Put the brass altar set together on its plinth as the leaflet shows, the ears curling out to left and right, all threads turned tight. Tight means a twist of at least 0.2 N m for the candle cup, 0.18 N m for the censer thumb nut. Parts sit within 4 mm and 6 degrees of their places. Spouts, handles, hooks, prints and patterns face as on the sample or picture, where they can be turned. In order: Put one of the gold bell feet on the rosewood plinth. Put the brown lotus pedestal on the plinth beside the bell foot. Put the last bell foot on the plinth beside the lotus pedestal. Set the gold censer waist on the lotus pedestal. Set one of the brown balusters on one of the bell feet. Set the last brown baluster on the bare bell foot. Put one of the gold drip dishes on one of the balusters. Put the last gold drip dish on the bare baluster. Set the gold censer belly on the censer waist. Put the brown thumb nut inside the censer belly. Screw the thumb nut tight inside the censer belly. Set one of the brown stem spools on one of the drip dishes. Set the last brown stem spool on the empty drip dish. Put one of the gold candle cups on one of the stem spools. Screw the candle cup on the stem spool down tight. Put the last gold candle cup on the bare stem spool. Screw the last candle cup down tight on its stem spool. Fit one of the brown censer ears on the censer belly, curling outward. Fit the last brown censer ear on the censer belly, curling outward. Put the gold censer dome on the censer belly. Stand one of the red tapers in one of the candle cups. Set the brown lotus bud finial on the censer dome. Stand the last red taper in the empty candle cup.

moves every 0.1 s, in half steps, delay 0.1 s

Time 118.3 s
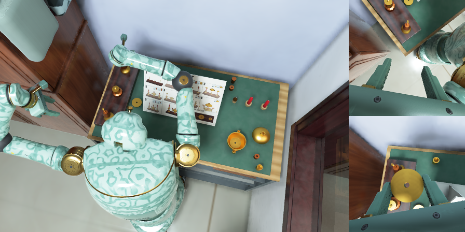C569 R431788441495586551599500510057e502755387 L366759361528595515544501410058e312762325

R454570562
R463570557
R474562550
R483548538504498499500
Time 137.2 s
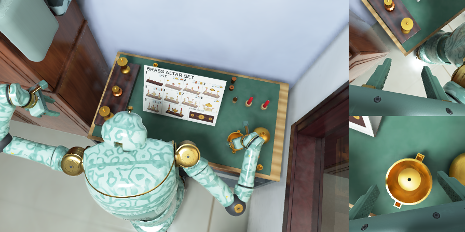C569 R574841344488594532594500534110e557808260 L366759361528595515544501410058e311762325

R500542500e497472482
R500534500e499480490
R500522500502500499500e498488494
R502510499e497498497
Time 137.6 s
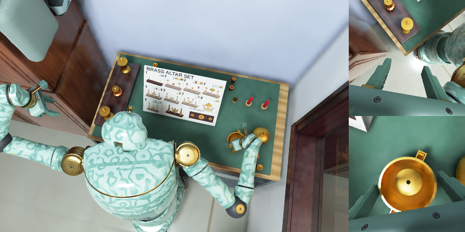C569 R574848345488594532594500534110e557804258 L366759361528595515544501410058e311762325

hold
R499500498
hold
R500498500500500500460
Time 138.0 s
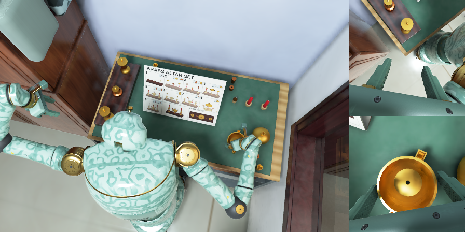C569 R574849344488594533594500534110e557804258 L366759361528595515544501410058e311762325

R500498500500500500460
R500500500500500500460
R500500500500500500490
R500500500500500500490
R500500500500500500490
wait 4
R500486500
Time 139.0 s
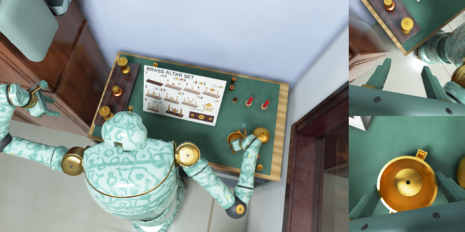C569 R574849345488594533594500534100e557804258 L366759360528595515544501410058e312762325

R500468500
R497446503
R496426507500498500500e519476510
R491412521499496498500e534470526
